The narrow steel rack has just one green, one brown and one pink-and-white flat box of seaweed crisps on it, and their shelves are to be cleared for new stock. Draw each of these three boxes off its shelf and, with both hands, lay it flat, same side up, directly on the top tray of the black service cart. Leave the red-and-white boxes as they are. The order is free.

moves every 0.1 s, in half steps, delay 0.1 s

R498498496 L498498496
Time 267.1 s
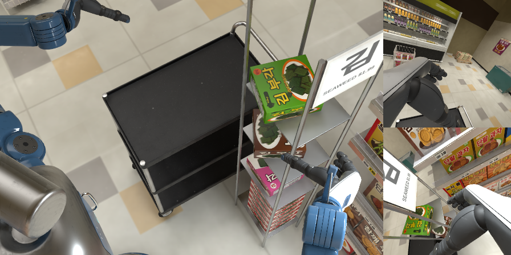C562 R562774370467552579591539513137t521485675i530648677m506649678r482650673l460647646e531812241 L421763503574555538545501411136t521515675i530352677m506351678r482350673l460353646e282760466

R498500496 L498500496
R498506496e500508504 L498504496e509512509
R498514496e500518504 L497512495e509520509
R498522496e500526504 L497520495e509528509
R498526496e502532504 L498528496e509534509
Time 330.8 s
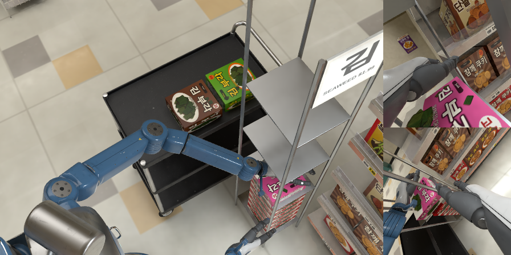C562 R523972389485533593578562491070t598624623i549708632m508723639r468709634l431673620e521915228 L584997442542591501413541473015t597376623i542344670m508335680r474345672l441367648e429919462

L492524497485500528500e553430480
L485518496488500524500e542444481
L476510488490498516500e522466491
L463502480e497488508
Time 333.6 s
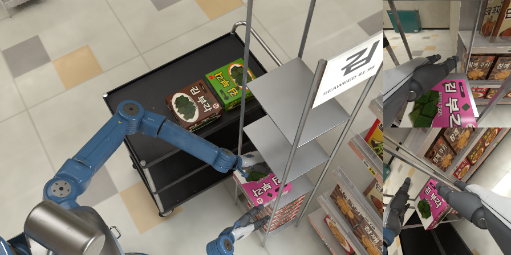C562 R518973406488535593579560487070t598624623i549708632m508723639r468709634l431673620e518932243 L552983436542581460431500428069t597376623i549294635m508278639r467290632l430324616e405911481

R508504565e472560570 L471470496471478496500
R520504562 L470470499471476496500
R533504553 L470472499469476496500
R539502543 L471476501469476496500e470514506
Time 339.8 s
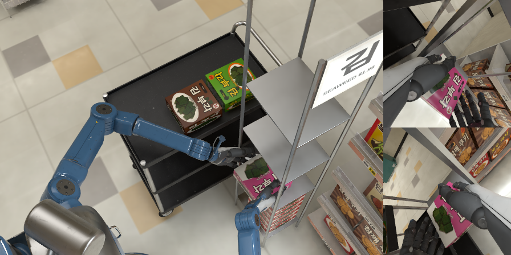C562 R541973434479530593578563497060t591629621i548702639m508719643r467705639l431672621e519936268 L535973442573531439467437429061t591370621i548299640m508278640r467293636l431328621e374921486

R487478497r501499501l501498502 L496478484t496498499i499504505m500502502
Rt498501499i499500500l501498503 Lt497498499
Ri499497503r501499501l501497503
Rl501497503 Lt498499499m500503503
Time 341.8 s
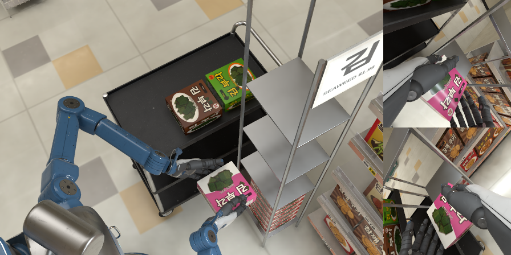C562 R497958413480530593578563496045t584634619i546685654m507715649r468702642l431669625e512943253 L490957422573531440467438429062t598375623i548300641m509283646r468297641l431331624e339911490

R465430556i500496503e511498566 L471432541
R486430570511494504500 L492432555r501505506
R499430574512494505500 L506434562m499507507
R505430573514494506500m502496504l500498502 L512434563m499508508
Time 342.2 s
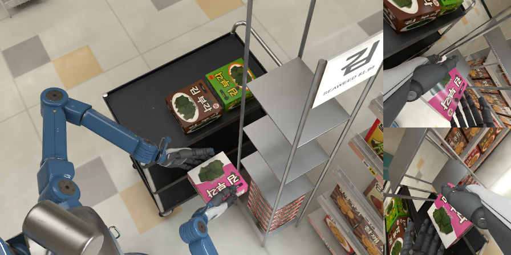C562 R489945422480527594576564498043t584634619i545680658m507715648r468703642l432669625e514943267 L483945432573531439468438429062t598375623i548300641m509284647r468298642l431331624e328896491

R502426571 L509430563
R493426566512494505500 L500426558496508496500
R481420561514496506500 L487424554m499508509
R470418555514496506500 L477422547
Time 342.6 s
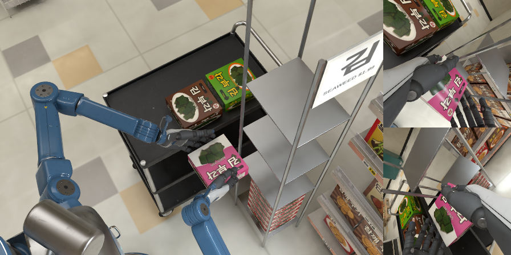C562 R491931436478524595575566501042t584634619i545679659m508715648r468703642l432669625e517938282 L484932447572531438467438429062t598375623i548300641m509285647r468298642l431331624e322886491

R456418547513496504500 L463422539493506495500
R448418539513496504500 L454422532m499508508
R438422533514496506500l500499501 L445428523
R431426528514496506500e497472562 L437428518496508496500r501504504
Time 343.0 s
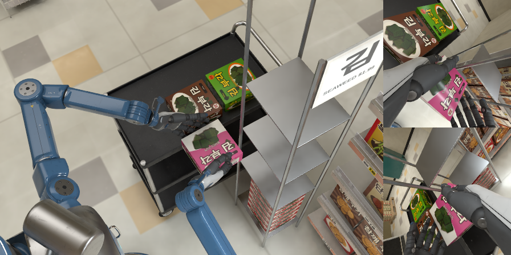C562 R484915445477519596573568504042t584634619i545679659m508715649r468703642l432668626e517933297 L476917458572531438466437430061t598375623i548300641m508285648r468298643l431331624e310876488

R425430524513496504500e520434553 L433434514
R421432522513496504500e535402547 L429438511r501504503
R418438519513494504500e523406551 L426442508r501503503e431458452
R415444518e504438556 L423446507m498508508r501503503
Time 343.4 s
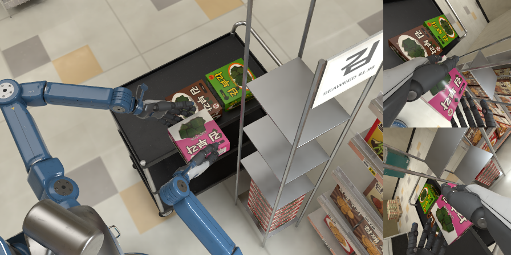C562 R470901450478514596572569507042t584634619i545679659m508714649r468703641l432668625e520919310 L462904464572531437465438430061t598375623i548300641m508285649r468299643l431331624e295863479

R413446519511492504500m500497503e496442558 L420450509
R412450522l501499501e488448562 L418456510r501503503
R411458522511494504500e481446565 L416462511
R407466524509494504500m500498502e479446564 L415468514
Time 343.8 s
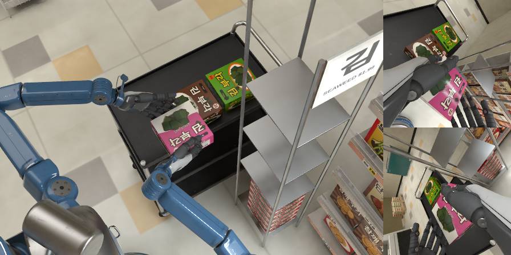C562 R454891453476511596571570510042t584634619i545679659m508714649r468703641l432668625e520904323 L445895468572531438465438430061t598375623i548300641m508285648r468299643l431331624e279854466

R405476530509494504500e469458567 L414480516494504496500m499508508r501502502
R405490534e470448564 L414494521
R410512539508494503500i500501499e471424559 L419516525
R418530541e471404555 L427534528e470532466
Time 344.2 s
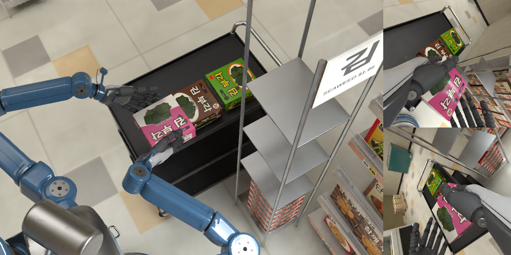C562 R435888458475509596570571511042t584634619i545679659m508714649r468703641l432668626e514891339 L426891474573531438466438429061t598375623i548300641m508285648r468298642l431331624e266852450

R433552540e468432547 L440554528r501502503e482538482
R446566540e466490539 L455568527e495538498
R462574539e469534531 L471578526m499509509e501534511
R471580537 L480586523
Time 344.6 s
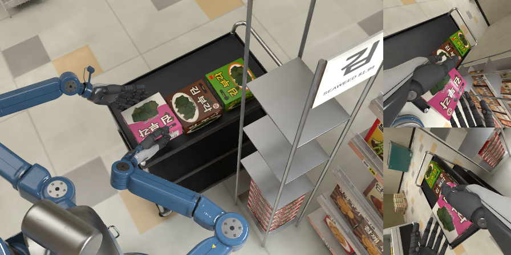C562 R422898466475508596570571512043t584634619i545680658m508715648r468704641l432668626e507877349 L412901483572530438465438430062t598375623i548300641m508284648r468297642l431331624e260856443

R479580533e478572513 L489586519
R484578530e476600505 L494582514m499510509
R490570525r501500500e477604498 L498572510496506500500r501503503
R493560521508498503500l499500500e485556501 L502562508m499510510
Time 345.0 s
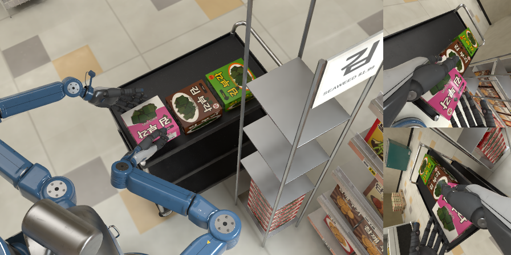C562 R418915473474509596570571512043t584634619i545680658m508715648r468704641l432668626e501890353 L409919489572530437465438430062t598375623i548300641m508284647r468297642l431331624e261861446

R495546516e492504506 L506550504r501503503
R496534513l500499501e493476513 L504538500
R495516507i500499501e498486505 L504520494
Re497496504 L504506489m500510510
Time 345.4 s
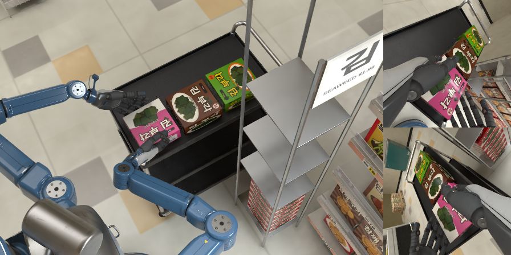C562 R418927477475508597570571512043t584634619i545680658m508715648r468704640l432669625e499894355 L409930493571530437464438430062t598375623i548300641m508285648r468298642l431331624e263864450

Rr501499501
R496496504
Lm499510510
R496496502i500501499r500502498 L504498489i500498499m499508508r500501500l500498498
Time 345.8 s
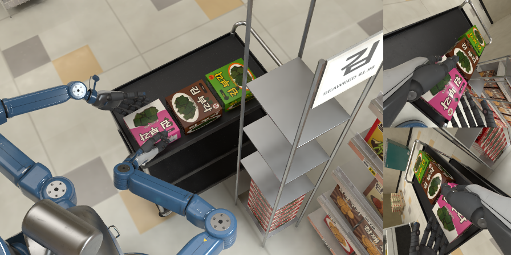C562 R418928477475509596570570511042t584634619i545679659m509715648r469704641l432668625e499892355 L409931493572531437465438430061t598375623i548300641m508285648r469298643l431331624e264864450

R503494492t504498501i501508494m499500500r500502497l499501498 L498496496i501494493m499502502r499495494l499495494
R509492482t509494503i503520483m499505494r499506492l498505494 L496494504i501493492m499498498r499492490l499494492
R512484476t511492504i503525476m500507491l498506493e521514476 L493484513m500496496r499492490
R511472472t510493503i502518481m500507491l499506493e519524475 L490470516m501494494r499496495
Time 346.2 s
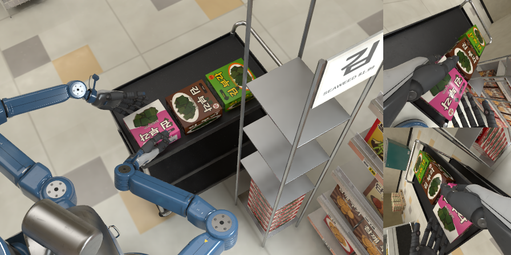C562 R419927475474508596570571513050t588631620i546689652m508716647r468706637l431670623e501892354 L408931494571530436464437431064t598375623i549295635m507285649r468294637l430326619e264865450

R504446478i501509489m500504495e510538479 L487444509m501494493
R493420481e502514495 L483420497m501496495
R484406481 L478406491
R479400479e494450519 L474404488m500498498
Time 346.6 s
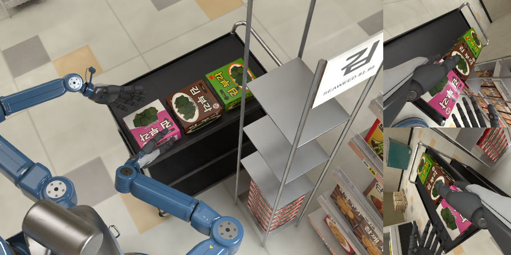C562 R420917471473507596569571514070t598625623i549707632m508723638r468710633l430676616e503896350 L406921496571529435464437432068t598375623i549293632m508279641r467290632l430324616e262864448

R475408481e491434522 L472408485
R474414484e490434521 L472414485
R473428487e488432520 L477428485e487498479
R479442488e490426516 L482444487
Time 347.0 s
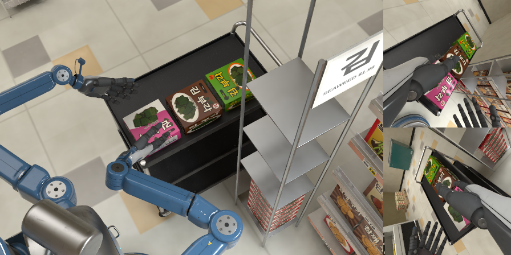C562 R415899468474506596569571514070t598624623i549708632m508723638r468710633l430676616e502884353 L400902494571529436464437431069t598375623i549293632m508278640r467290632l430324616e258860441

R487468491e492444511 L490468489
R496482496e496474504 L496484496
Re499496503
hold
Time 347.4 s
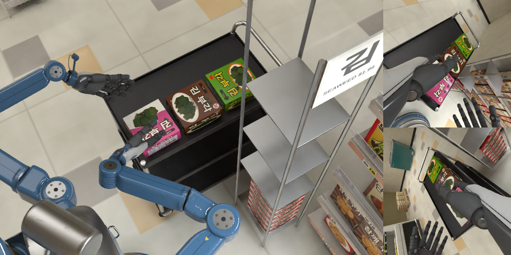C562 R412891466474506596569571514070t598624623i549707632m508723638r468710633l430676616e501873355 L397895492571529435464437432069t598375623i549293632m508278640r467290632l430324616e256860438

hold
hold
L499496494
R499498494 L500496491
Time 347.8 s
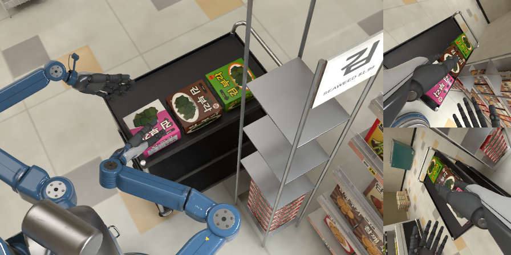C562 R412891466473506596569571515070t598624623i549707632m508723638r468710633l430676616e501873355 L397895492571528435463437432069t598375623i549293632m508278640r467290632l430324616e256860438

L500496491
hold
hold
hold
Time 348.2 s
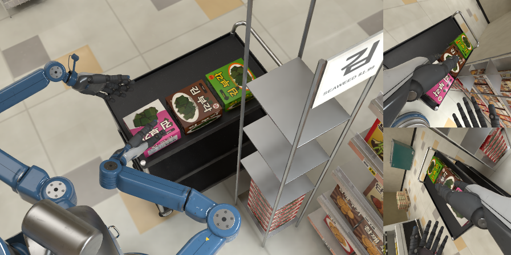C562 R412891466473506596569571515070t598624623i549707632m508723638r468710633l430676616e502873355 L398894491571528435463437432069t598375623i549293632m508278640r467290632l430324616e256860438

hold
hold
hold
hold
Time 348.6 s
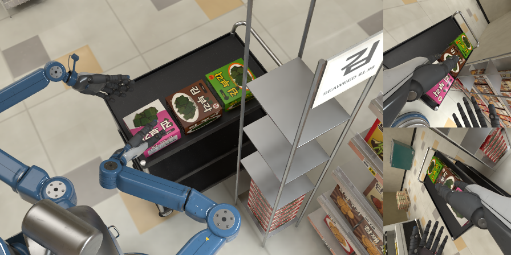C562 R412891466473506596569571515070t598624623i549707632m508723638r468710633l430676616e502873355 L398894491570528435463437432069t598375623i549293632m508278640r467290632l430324616e256860438

hold
hold
hold
hold
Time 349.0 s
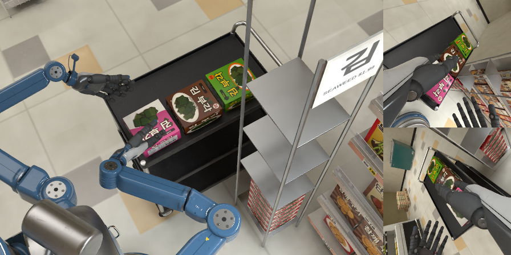C562 R412891466473506596569571515070t598624623i549707632m508723638r468710633l430676616e502873355 L398894491570528435463437432069t598375623i549293632m508278640r467290632l430324616e256860438

done
